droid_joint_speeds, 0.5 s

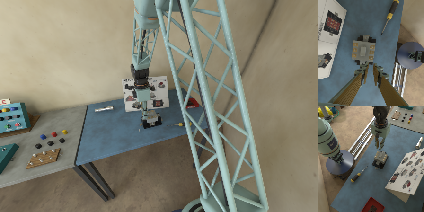R joints -5 31 115 -2 34 98, 703 57 141, 1 -1 -100, -100 3 -1, 18. Torso joints 143. Base. Head -20 38. Camera 61 181 725, 74 -27 -61, -34 -94 0

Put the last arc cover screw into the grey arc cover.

[-0.17, 0.12, 0.10, 0.00, -0.22, 0.17, 0.90, 0.000, 0.000, 0.000, 0.000, 0.00, 0.00]
